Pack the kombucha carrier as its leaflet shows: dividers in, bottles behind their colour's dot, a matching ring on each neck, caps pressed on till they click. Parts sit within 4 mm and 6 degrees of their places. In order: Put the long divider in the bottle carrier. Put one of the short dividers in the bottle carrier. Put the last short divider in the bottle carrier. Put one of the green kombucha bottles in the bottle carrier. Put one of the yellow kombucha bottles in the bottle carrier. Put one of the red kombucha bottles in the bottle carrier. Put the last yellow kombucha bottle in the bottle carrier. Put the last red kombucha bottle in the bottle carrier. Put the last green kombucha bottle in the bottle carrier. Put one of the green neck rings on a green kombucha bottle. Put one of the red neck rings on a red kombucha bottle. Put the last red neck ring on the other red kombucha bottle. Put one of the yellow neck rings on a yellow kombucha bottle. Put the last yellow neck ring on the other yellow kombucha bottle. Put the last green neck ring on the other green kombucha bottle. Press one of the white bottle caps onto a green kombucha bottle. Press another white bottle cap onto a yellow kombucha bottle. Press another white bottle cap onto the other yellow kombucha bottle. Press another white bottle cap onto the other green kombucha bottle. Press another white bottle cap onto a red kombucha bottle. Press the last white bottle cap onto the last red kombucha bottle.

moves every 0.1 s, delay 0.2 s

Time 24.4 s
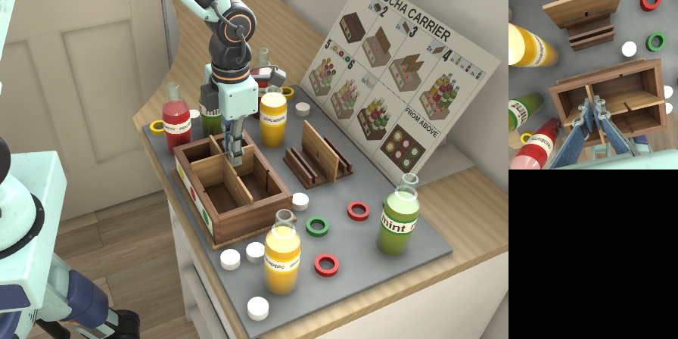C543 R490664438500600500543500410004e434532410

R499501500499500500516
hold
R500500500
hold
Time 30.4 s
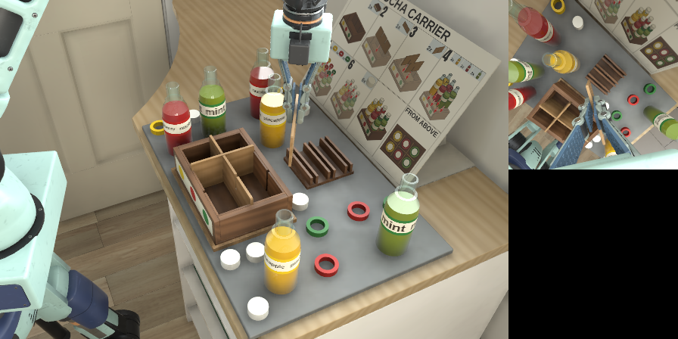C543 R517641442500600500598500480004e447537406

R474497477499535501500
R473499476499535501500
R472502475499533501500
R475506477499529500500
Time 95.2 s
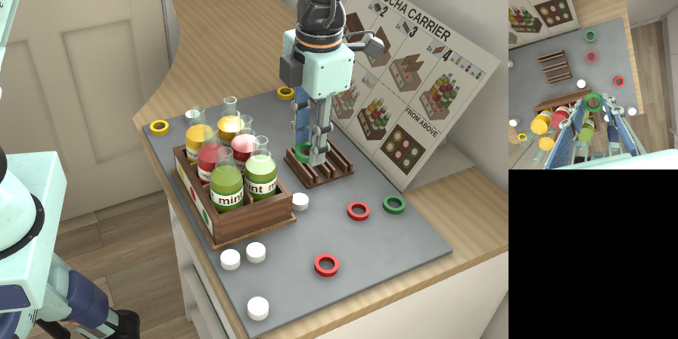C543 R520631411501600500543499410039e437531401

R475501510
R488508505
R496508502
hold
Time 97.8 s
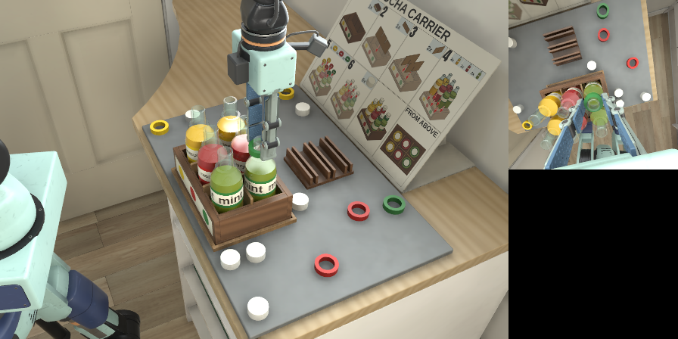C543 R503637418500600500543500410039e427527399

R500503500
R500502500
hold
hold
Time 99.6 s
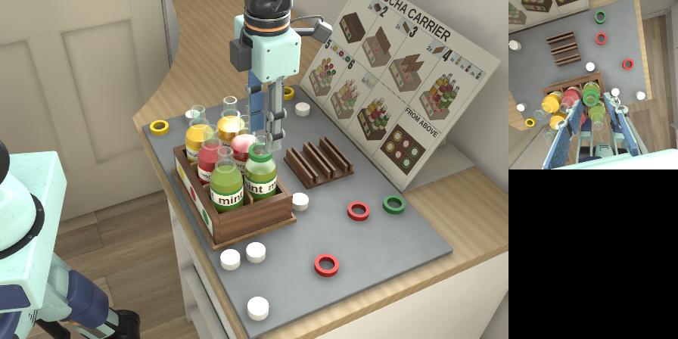C543 R505629416501600500543500410050e425526397

R538524456
R534534459
R530543465e539522503
R523552474e537524504
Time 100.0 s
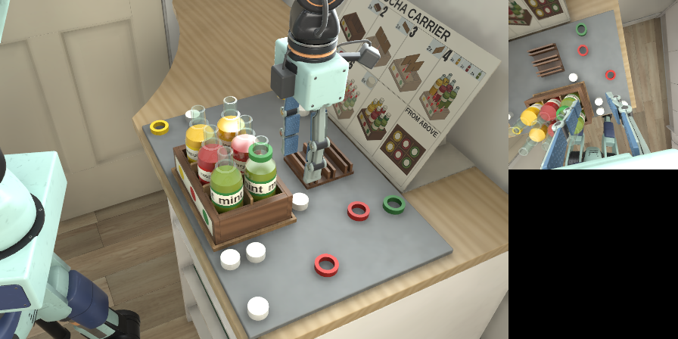C543 R520633399499600500543500410058e438531398

R516556482500501499500
R508552490
R503545496
R500532500
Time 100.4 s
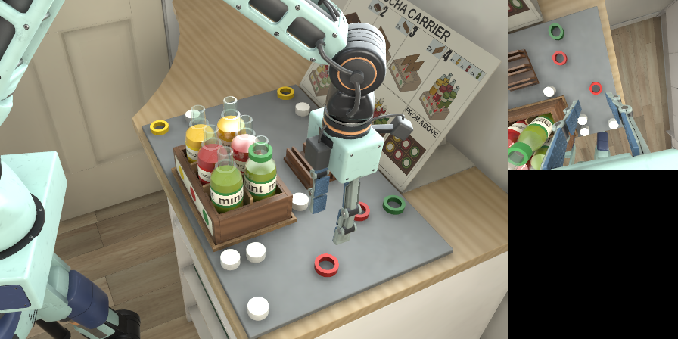C543 R530654387499600500543500410058e455541398

R500519501
R500508500
hold
hold
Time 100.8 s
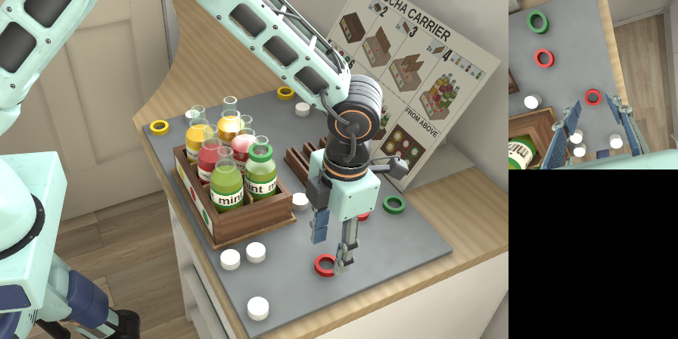C543 R531668386500600500543500410058e462546399

hold
hold
R500507500
R500514500
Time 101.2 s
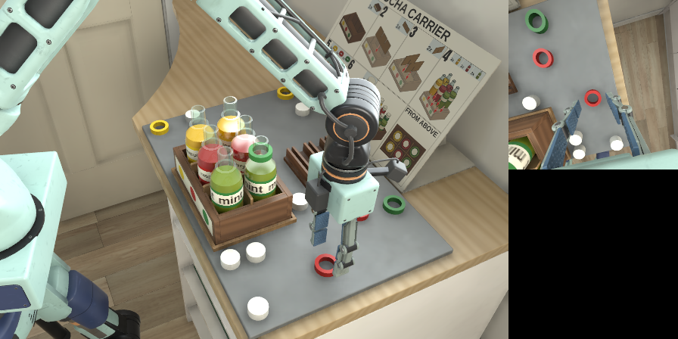C543 R531669386500600500543500410058e462547399

R500515500
R500512500500500500474
R500507501
R500503501
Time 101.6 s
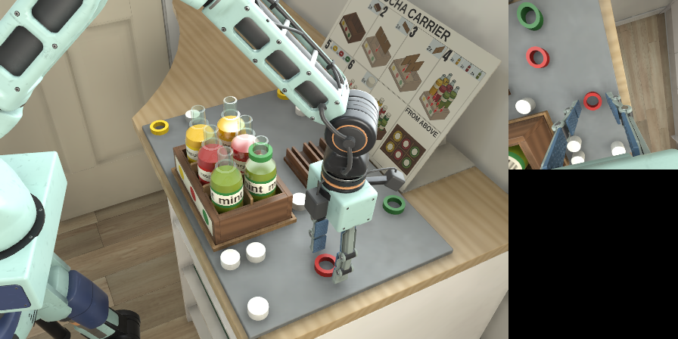C543 R531674386500600500543500410058e464549399

hold
hold
hold
R500492500
R500482500500500500490
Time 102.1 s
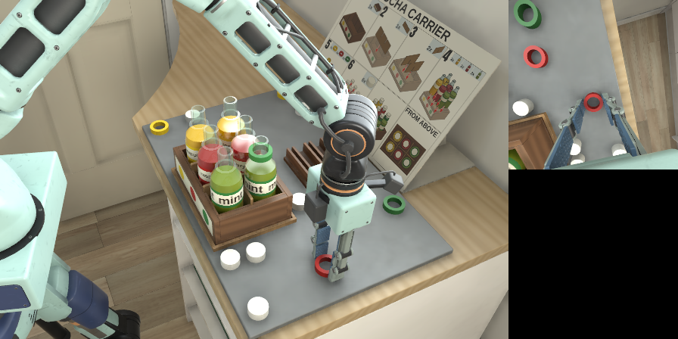C543 R531675386500600500543500410040e464549399

R500465500
R499452502
R498445510e475480504
R496446521
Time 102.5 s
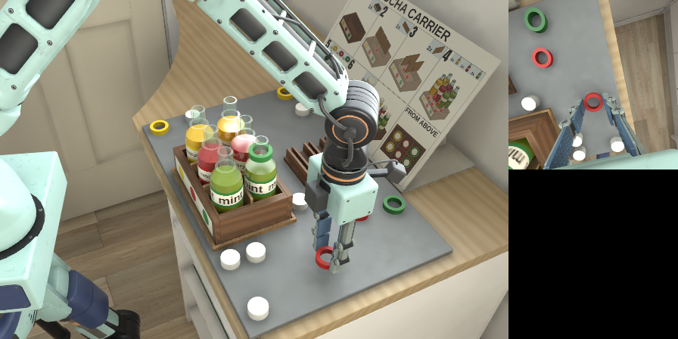C543 R531667386501600500543500410040e461546398

R493454535
R489462545
R484470551
R478474551
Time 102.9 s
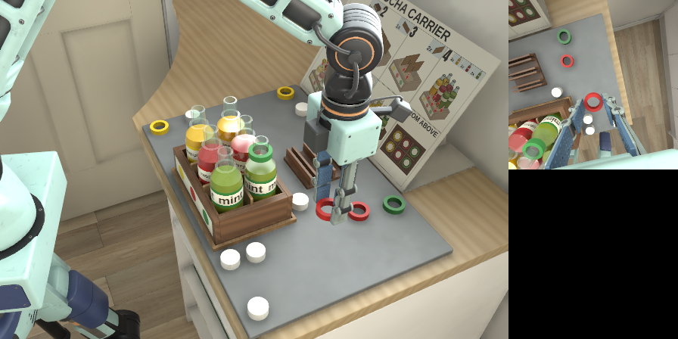C543 R529645395501600500543500410040e449537400

R471476547
R463475543
R457477537
R455481531500499501500
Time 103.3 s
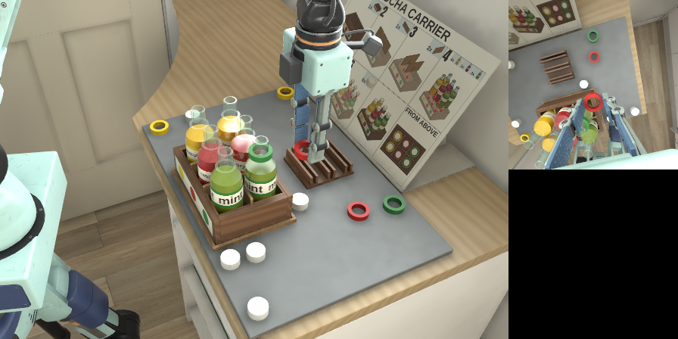C543 R520633416501600500543499410040e438532404

R460491524
R469501518
R482509510
R493511504
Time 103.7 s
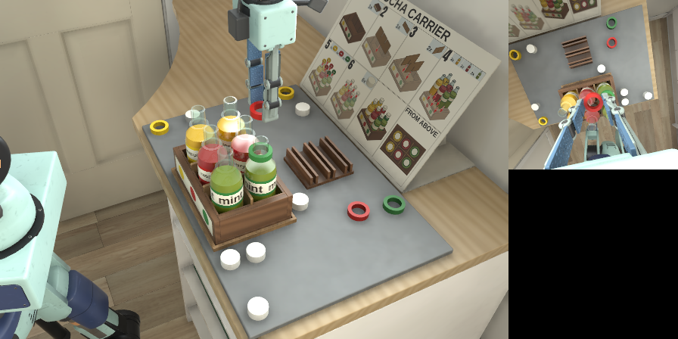C543 R501625429501600500543499410040e424526399

R498508501
R500503500
hold
hold
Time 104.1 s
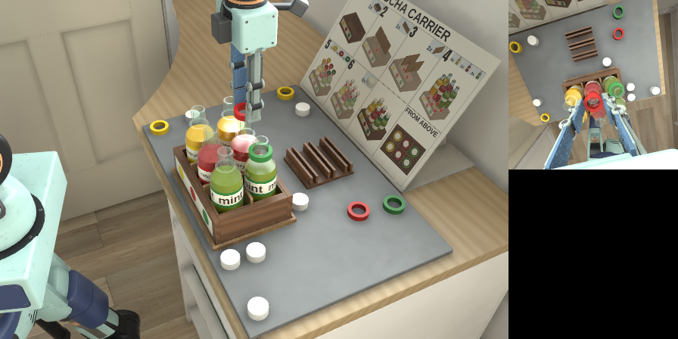C543 R496628432500600500543500410040e422525399

hold
R500501500
R500503501
R500505501
R500506500
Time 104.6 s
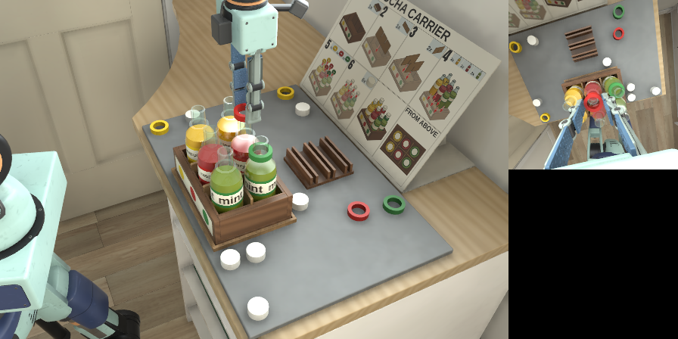C543 R496629432500600500543500410040e422525399

R500506500
R499506500
R500506500
R500505500
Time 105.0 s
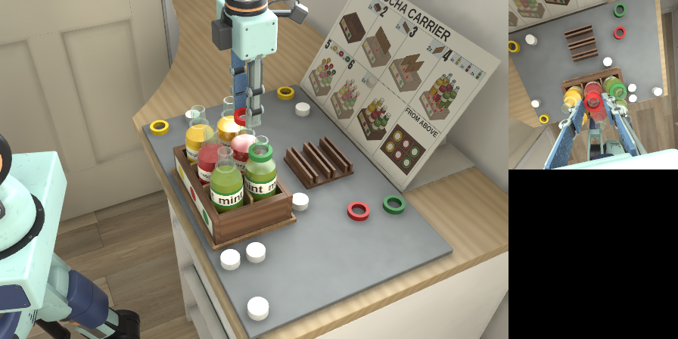C543 R496631432500600500543500410040e423526400

R500505500
R500506500
R500506500
R500506500
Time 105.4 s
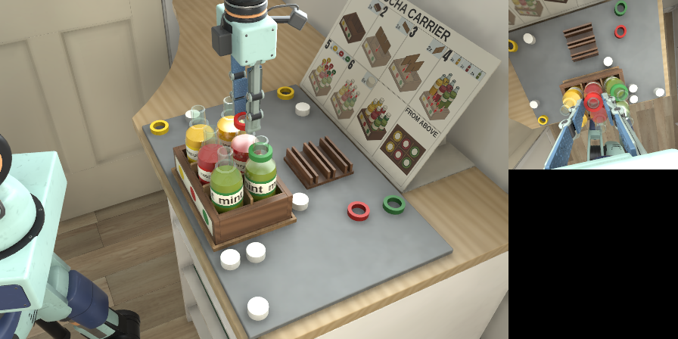C543 R496634432500600500543500410040e423526401

R500506500
R500506500
R500506500
R500505500
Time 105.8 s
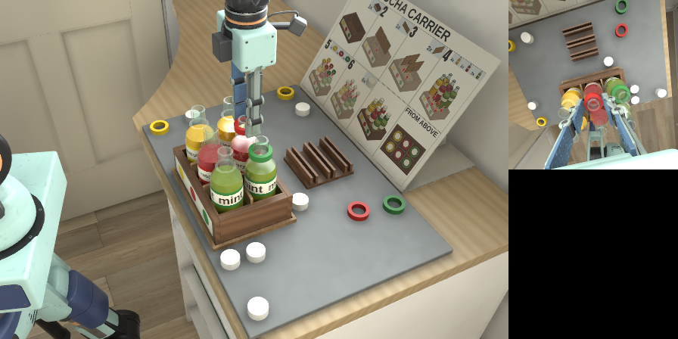C543 R496637432500600500543500410040e424526402

R500505500
R500504500
R500503500
hold
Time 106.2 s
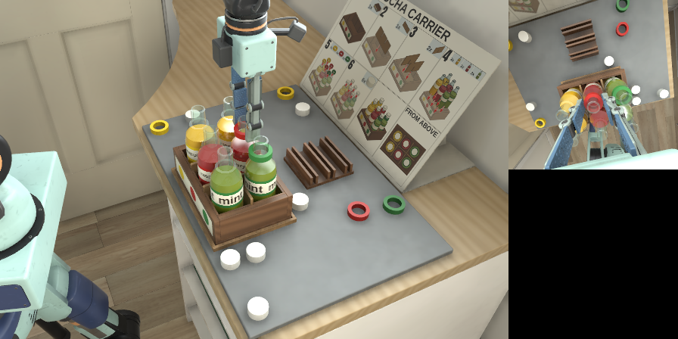C543 R496639432500600500543500410040e425527402

hold
R500501500500500500514
R500501500500500500509
hold
hold
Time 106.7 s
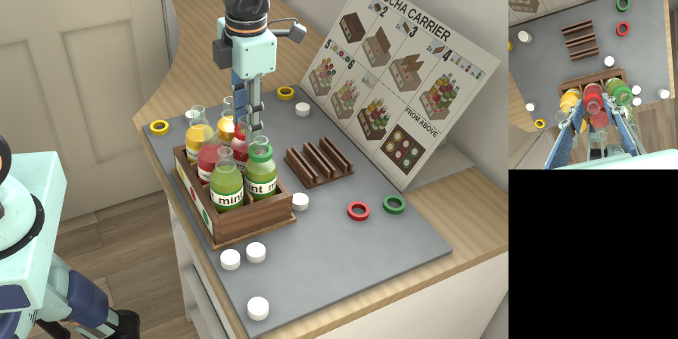C543 R496639432500600500543500410044e425527402

hold
hold
R500492500
R500483500
R503472499
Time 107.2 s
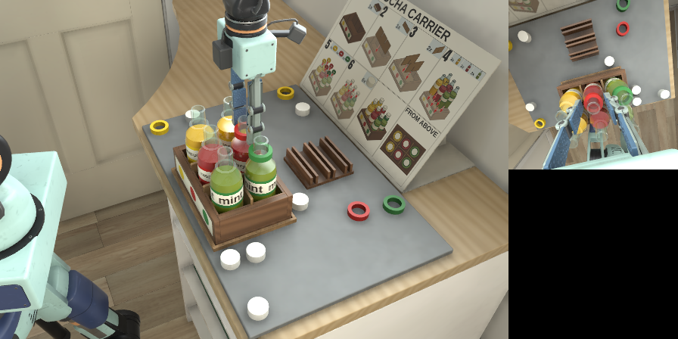C543 R496639432500600500543500410049e425527403

R508468498500500500509
R519480494e505503505
R531498491
R541517489
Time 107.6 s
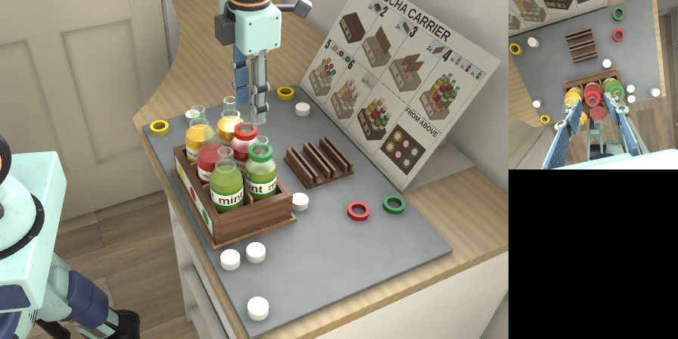C543 R499627432501600501543500410056e423526399

R548528486
R550533485
R550534485
R550534485
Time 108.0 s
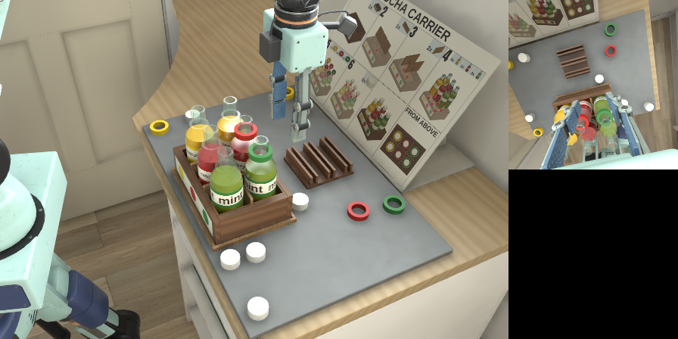C543 R517635427499600500543500410058e435532407

R549534485
R546537486
R541540488
R530541491
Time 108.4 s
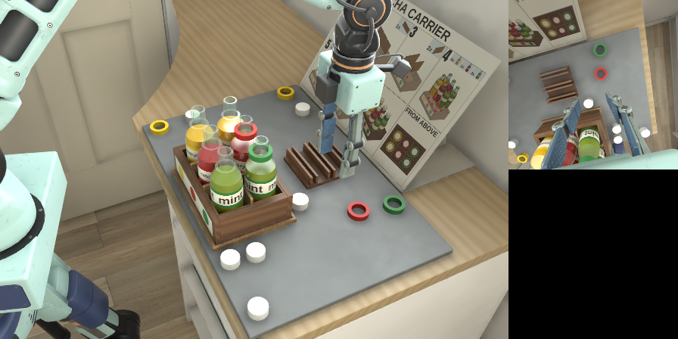C543 R538649420499600500543500410058e455545411

R517537496
R507527499
R502517500
R499508500
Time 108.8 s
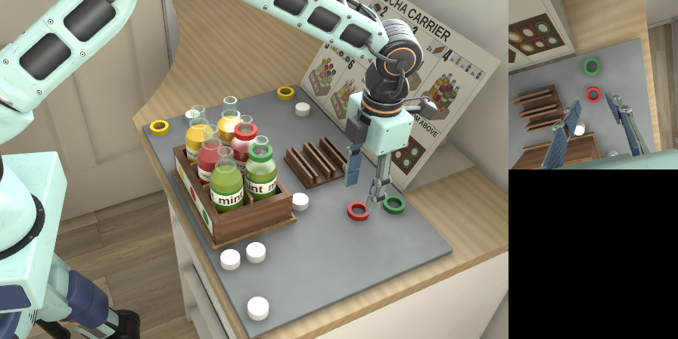C543 R549666417499600500543500410058e469560411

hold
hold
hold
hold
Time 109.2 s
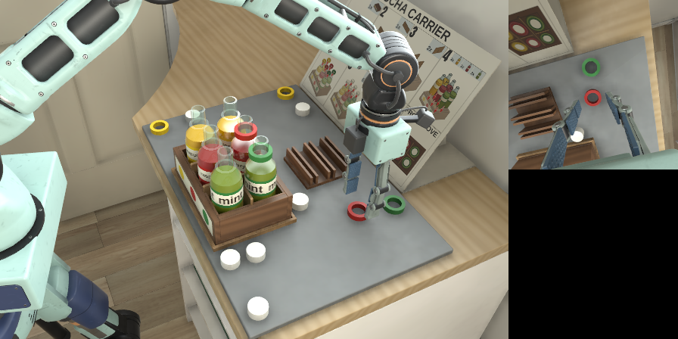C543 R549669417500600500543500410058e470561411

R501507500
R501514500
R501516501
R501511501500501500474
R500506500
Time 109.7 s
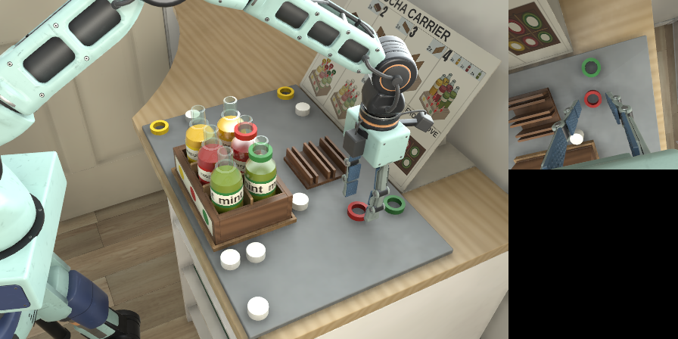C543 R549672417500600500544500410058e471563411

R500503499
hold
hold
R500500500
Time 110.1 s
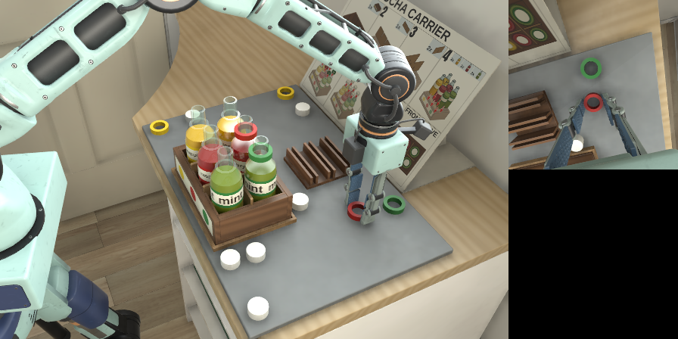C543 R549675417500600500543500410039e472564412

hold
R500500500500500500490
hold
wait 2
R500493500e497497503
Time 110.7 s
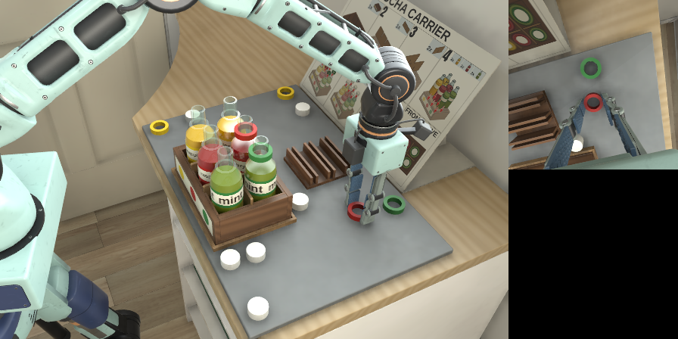C543 R549675417500600500543500410039e472564412

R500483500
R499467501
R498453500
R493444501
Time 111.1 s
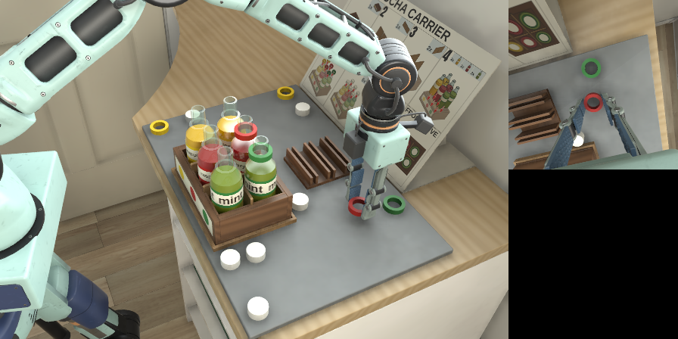C543 R549670417500600500543500410039e471563412

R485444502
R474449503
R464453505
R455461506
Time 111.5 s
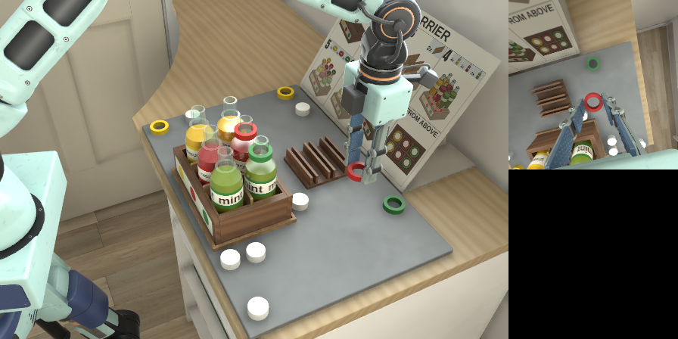C543 R545647418501600500543500410039e463552410

R448469507
R445477507e452470492
R443480507
R442481507
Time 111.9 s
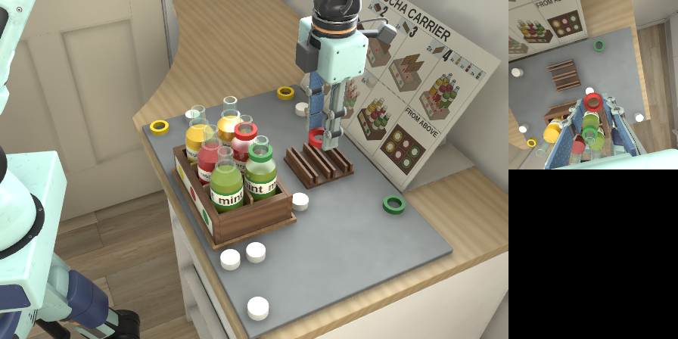C543 R525631420501600500543500410039e444536406

R442482507
R442485507
R444491507
R453504506
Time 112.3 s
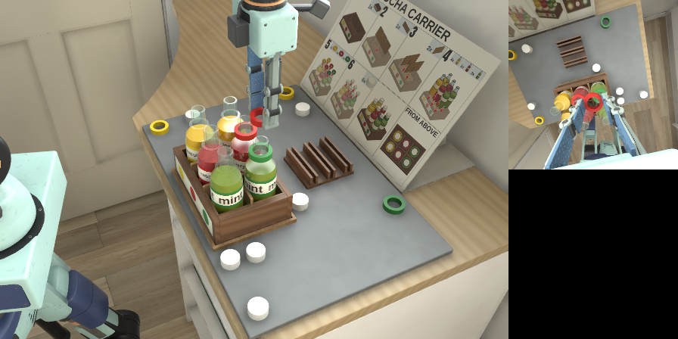C543 R500623423501600500543500410039e423525398

R466515505
R482517503
R493514501
hold
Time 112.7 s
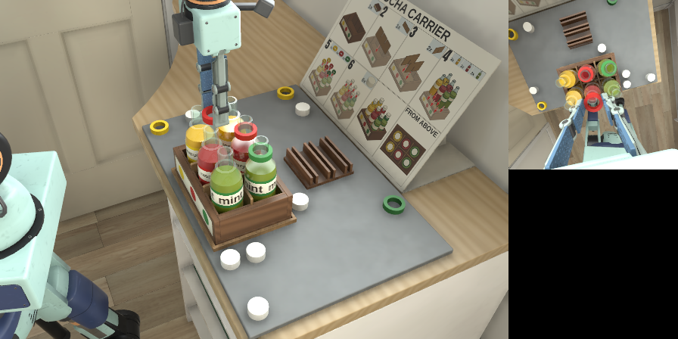C543 R483626425500600500543500410039e411521387

R500503500
hold
R500500500
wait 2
R500501500
R500503501
R500505501
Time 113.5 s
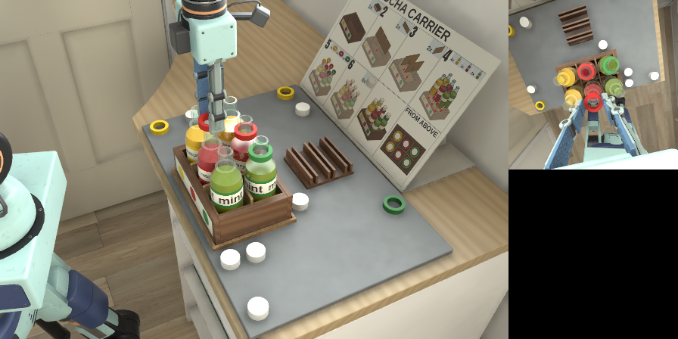C543 R482629425500600500543500410039e412522388

R500506500
R500506500
R500506500
R500506500
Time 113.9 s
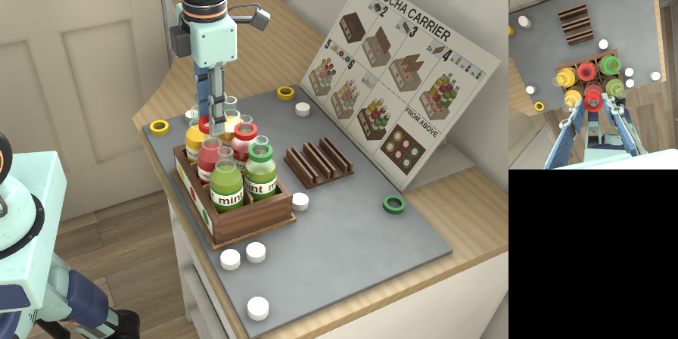C543 R482630425500600500543500410039e412522389

R499506500
R500506500
R500506500
R500506500
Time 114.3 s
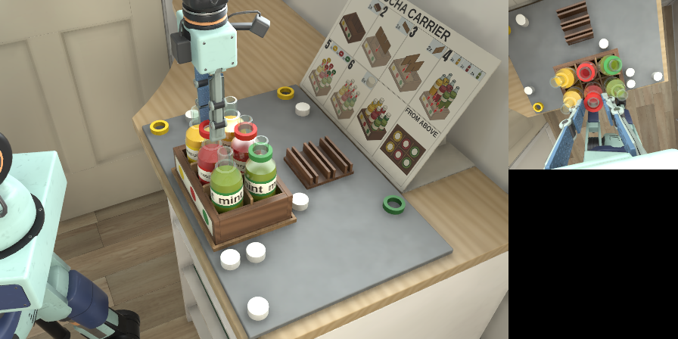C543 R482633425500600500542500409039e413522389

R500505500
R500505500
R500506500
R500506500
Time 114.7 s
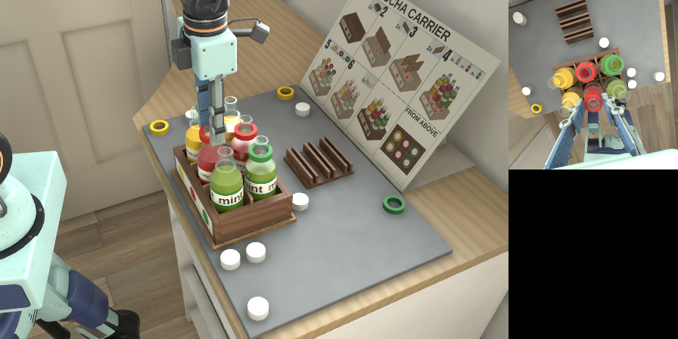C543 R482636425500600500543500410039e414522391

R500506500
R500505500
R500504500
R500502500
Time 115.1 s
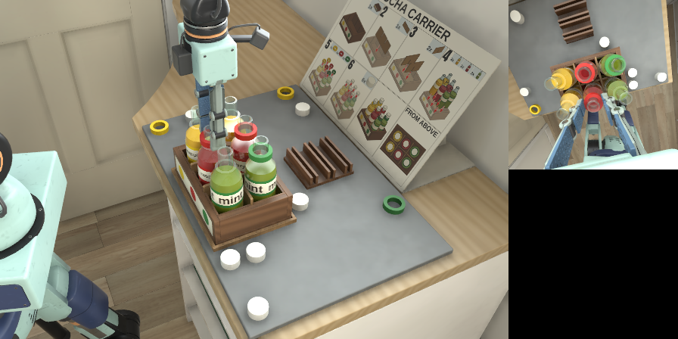C543 R482638425500600500543500410039e415522392

R500501500
hold
hold
R500500500500499500515
R500500500500499500510
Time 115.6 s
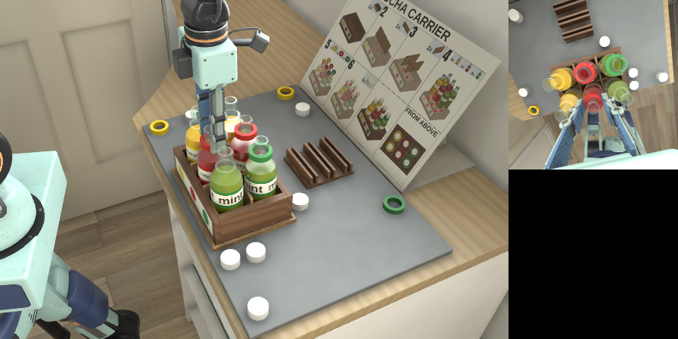C543 R482639425500600500543500410039e415523392

hold
hold
hold
hold
